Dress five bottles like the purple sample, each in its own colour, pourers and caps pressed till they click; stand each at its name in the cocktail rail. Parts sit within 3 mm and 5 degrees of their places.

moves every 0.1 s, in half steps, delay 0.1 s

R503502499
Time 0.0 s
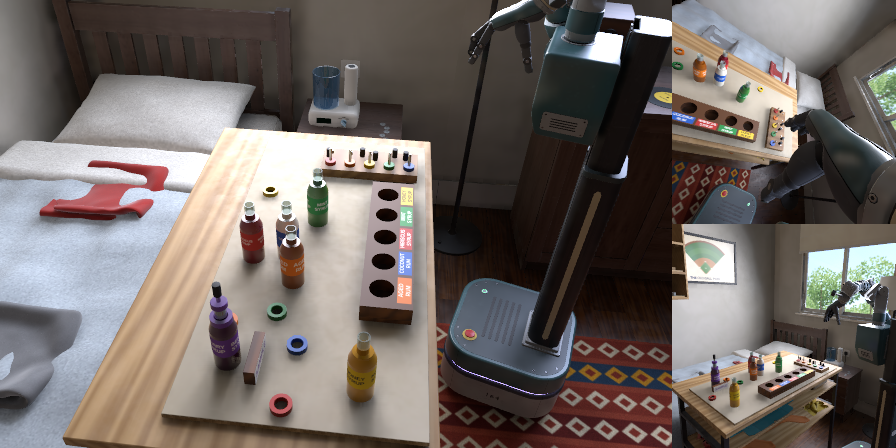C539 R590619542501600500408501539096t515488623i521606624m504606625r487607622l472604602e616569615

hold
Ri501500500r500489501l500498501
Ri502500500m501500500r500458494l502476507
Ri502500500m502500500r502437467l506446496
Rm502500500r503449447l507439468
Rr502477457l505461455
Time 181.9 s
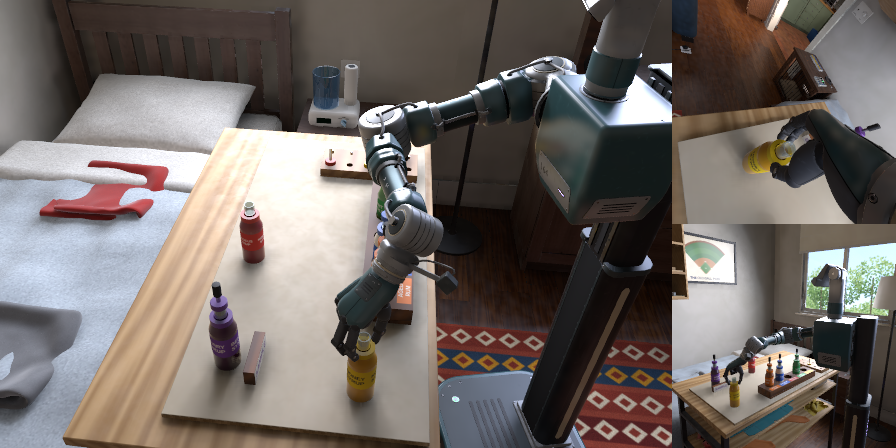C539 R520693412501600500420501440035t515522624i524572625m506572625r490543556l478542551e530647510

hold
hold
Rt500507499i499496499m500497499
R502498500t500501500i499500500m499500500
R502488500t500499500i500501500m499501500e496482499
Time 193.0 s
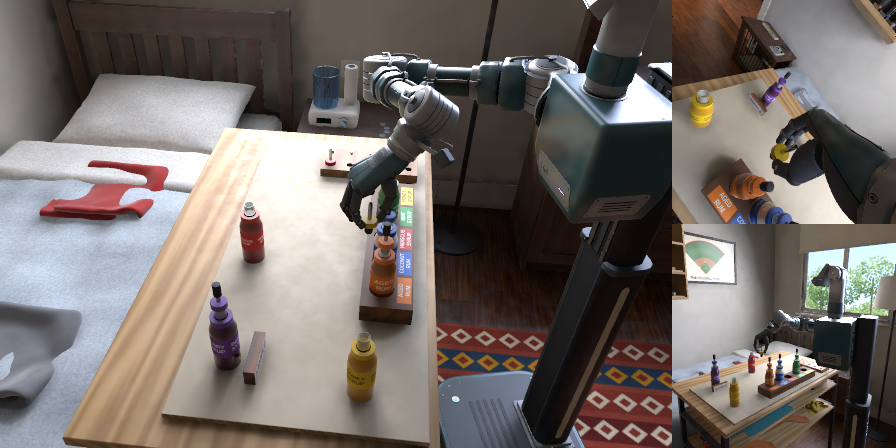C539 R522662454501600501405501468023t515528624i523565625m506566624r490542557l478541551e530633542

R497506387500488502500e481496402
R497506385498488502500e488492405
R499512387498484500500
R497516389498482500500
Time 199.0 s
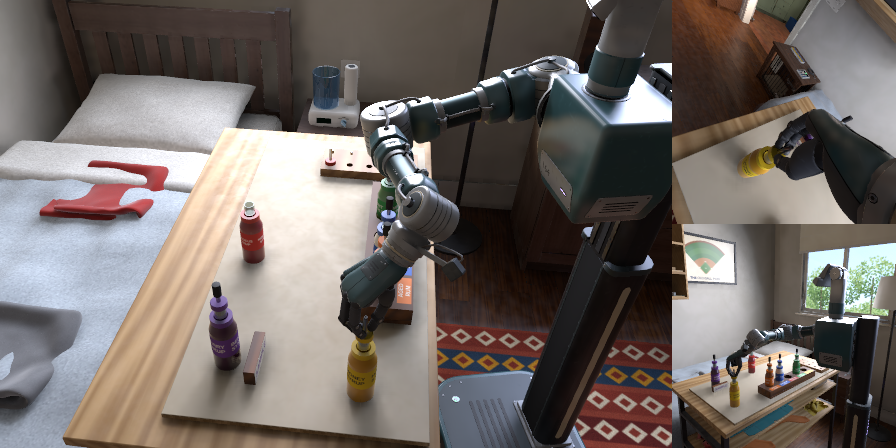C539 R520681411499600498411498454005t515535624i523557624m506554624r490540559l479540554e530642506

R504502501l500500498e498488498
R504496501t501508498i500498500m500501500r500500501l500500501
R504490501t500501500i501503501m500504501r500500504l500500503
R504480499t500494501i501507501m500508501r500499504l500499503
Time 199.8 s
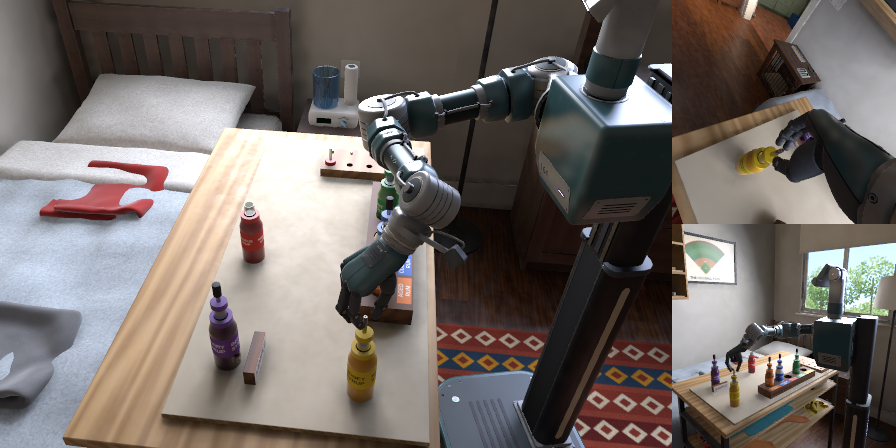C539 R520671412500600500411501454017t515531624i523563626m507563625r490540566l478539559e529636505

R508440539
R511454571500496500500e489472562
R515470597500494500500t500497500i500503500m500503500e490482595
R517486613500488500500
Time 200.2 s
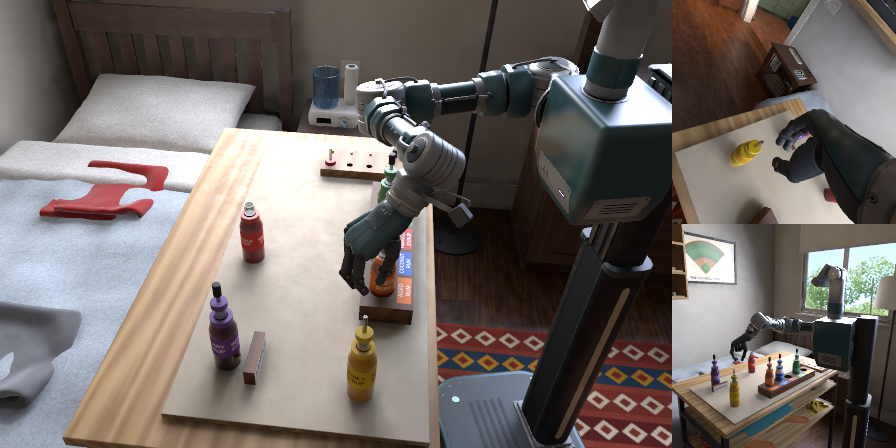C539 R522661425500600500412500452019t515530624i523564626m507563625r490541566l478539560e527631517

R517494615500482500500
R517502615502480500500
R519504614502484500500
R519506614502486498500
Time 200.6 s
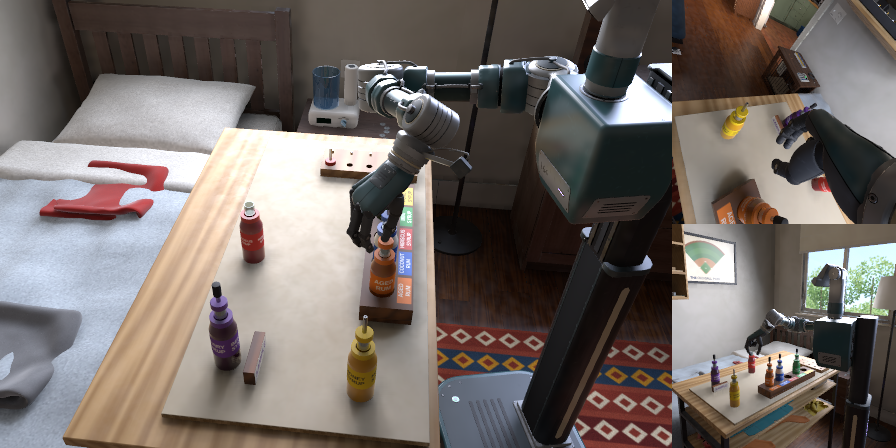C539 R525660449500600500419500442023t515528624i523566626m507566625r490541566l478539560e530634542

R519506612502488498500e548500628
R519504612502488500500e561494632
R519504612500488500500
R517504613500488500500
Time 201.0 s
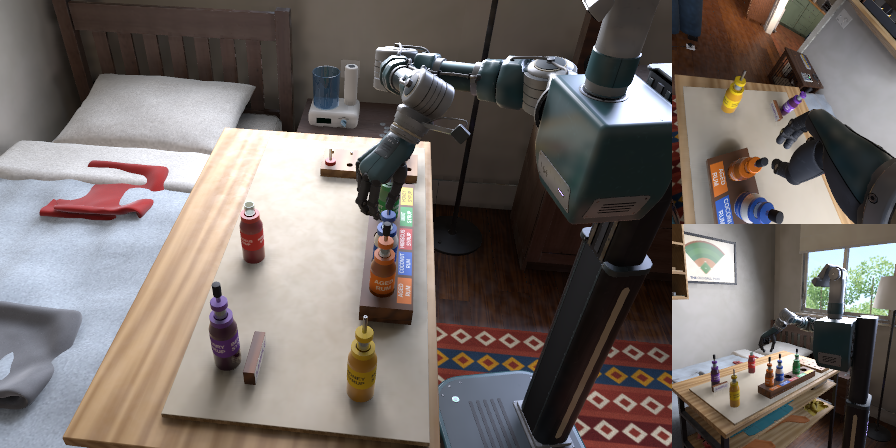C539 R529660473500600500424500435023t515528624i523566626m507566625r490541566l478539560e542634569

R517504613502488500500
R517504613502488500500
R519504612500488498500
R517504615500488498500
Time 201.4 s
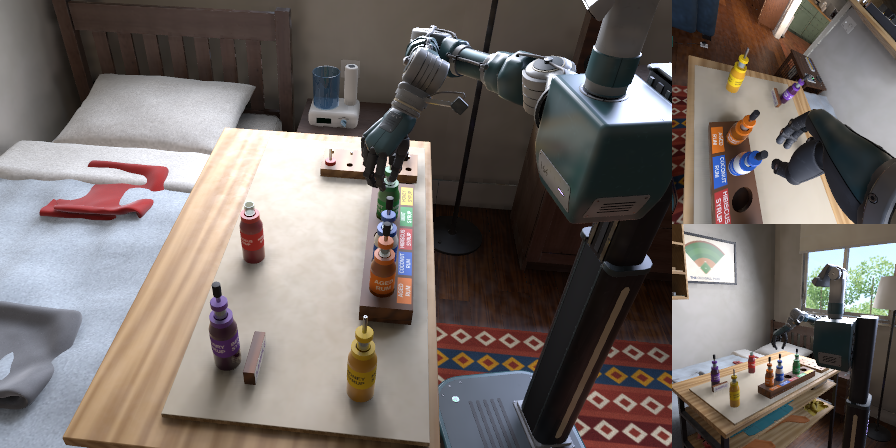C539 R532661497500600500430500428023t515528624i523566626m507566625r490541566l478539560e567632593

R517504615500486500500
R517504615502486500500
R517504615502488500500
R517504615500488500500
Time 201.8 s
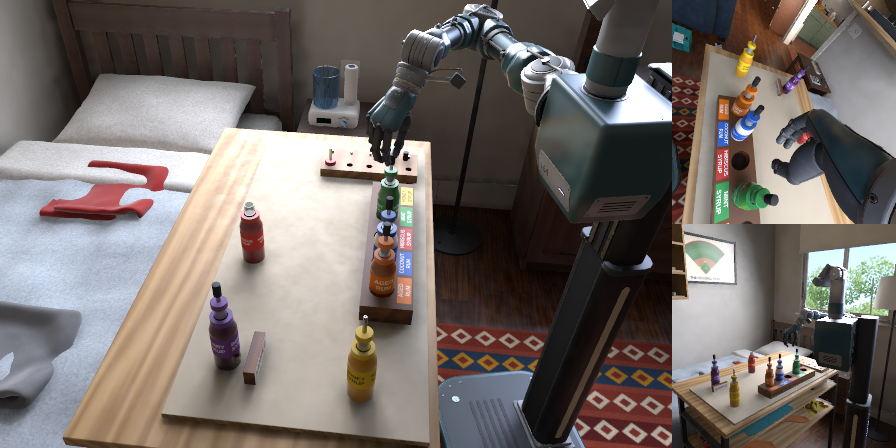C539 R535661520501600500437501422023t515528624i523566626m507566625r490541566l478539560e598622605

R517504615500488500500e624460505
R517504615502488500500
R517504613502486500500
R517506613500486500500
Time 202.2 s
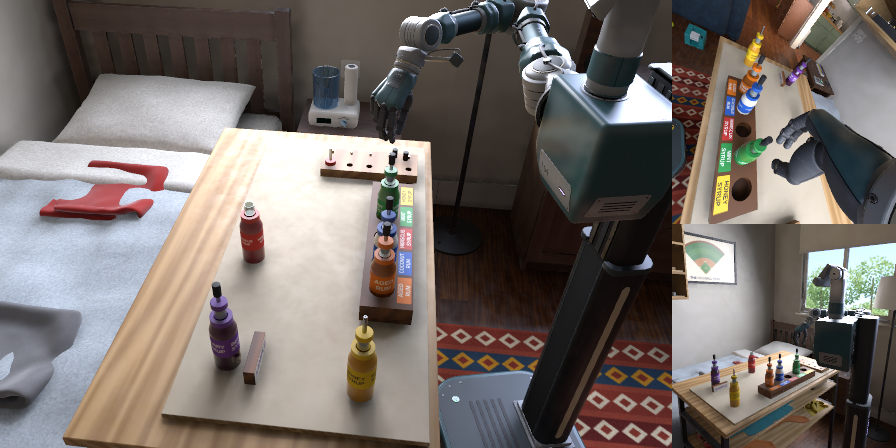C539 R539662547501600500445500416023t515528624i523566626m507566625r490541566l478539560e621615605

R517504613500486500500
R517504615502486500500
R515504615502486500500
R515506613502486500500
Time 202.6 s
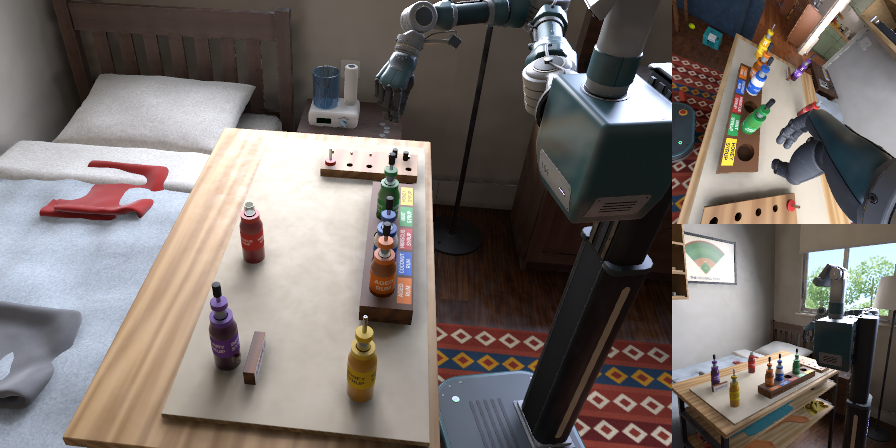C539 R542662568501600499452500412023t515528624i523566626m507566625r490541566l478539560e630613603

R517508613502486500500
R517518611502482500500
R516532607502480500500
R512556593502484500500
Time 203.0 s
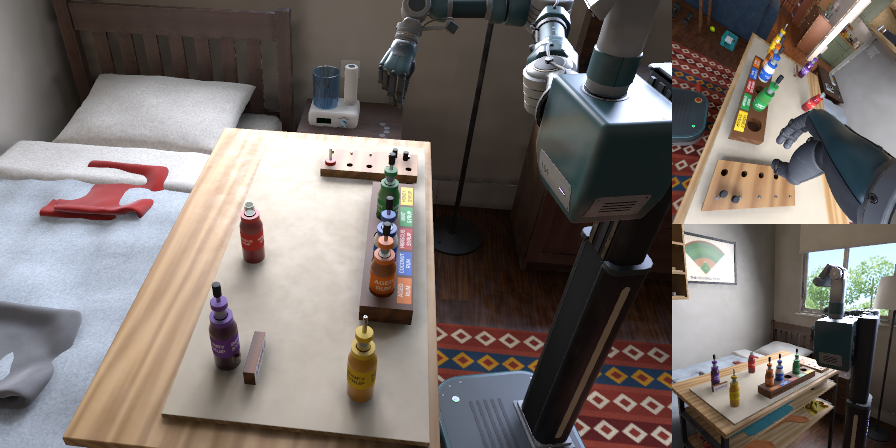C539 R545665591501600499463499407023t515528624i523566626m507566625r490541566l478539560e630614603

R510578579502492500500
R508596555502496500500
R505606534502496500500
R502610514502496500500
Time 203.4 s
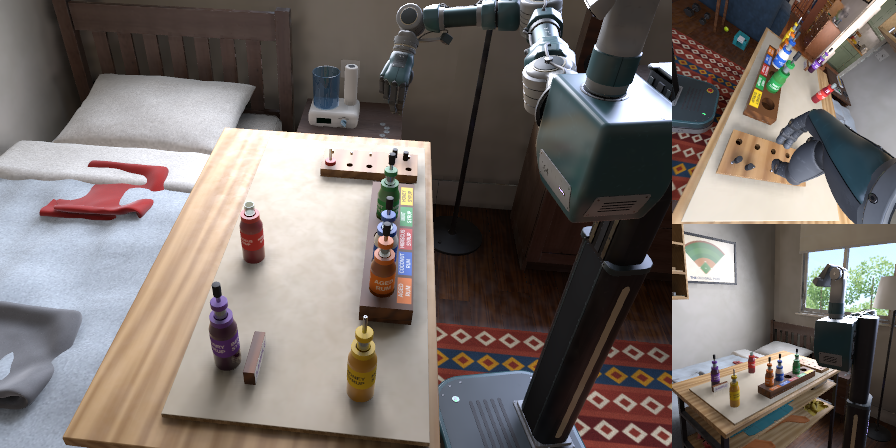C539 R547684604501600499467499406023t515528624i523566626m507566625r490541566l478539560e625616604

R501606504502496500500
R502586500
R502562498500498500500
R502536498500498502500
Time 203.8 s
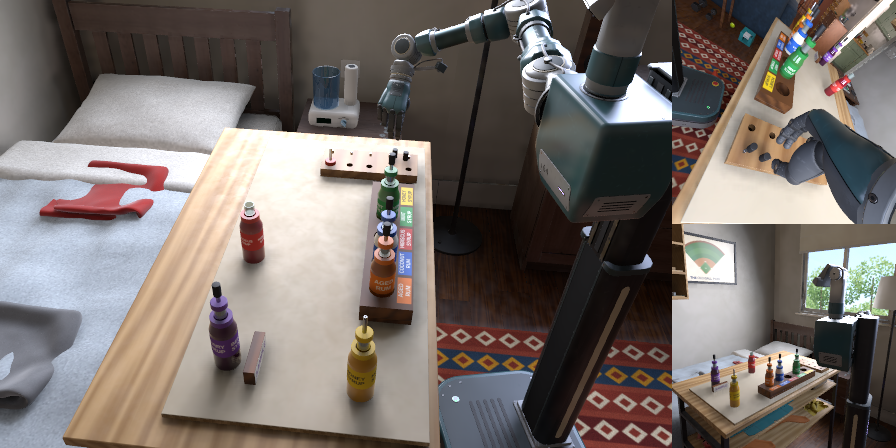C539 R547702605501600499469500405023t515528624i523566626m507566625r490541566l478539560e619619605

R502518498
hold
hold
R500500498
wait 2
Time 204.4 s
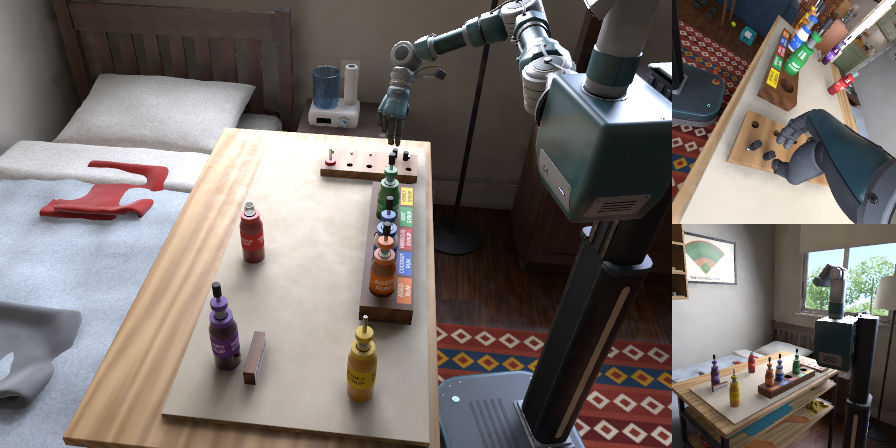C539 R547704605500600500470500405023t515528624i523566626m507566625r490541566l478539560e618619605

hold
R499500496
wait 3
R501508496
R501518496
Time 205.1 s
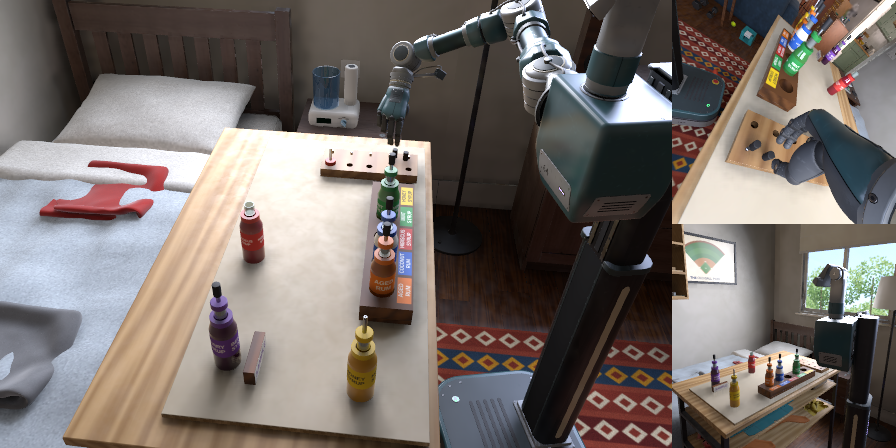C539 R547704605500600500470500405023t515528624i523566626m507566625r490541566l478539560e618619605

R501530496
R502538498
R502534498
R502524498
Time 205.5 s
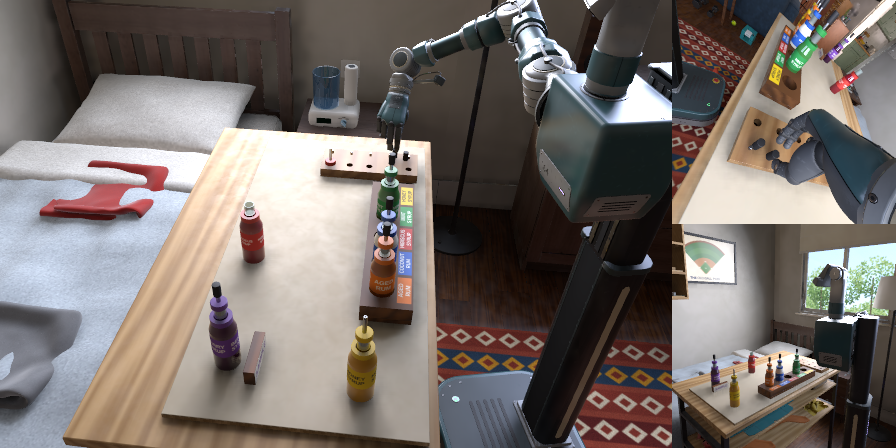C539 R547710605501600499470500405023t515528624i523566626m507566625r490541566l478539560e615621606

R502514498
Rt500503500i500497500m500497500
R500504498t500505500i500494500m500495500
Rt500505500m500495500
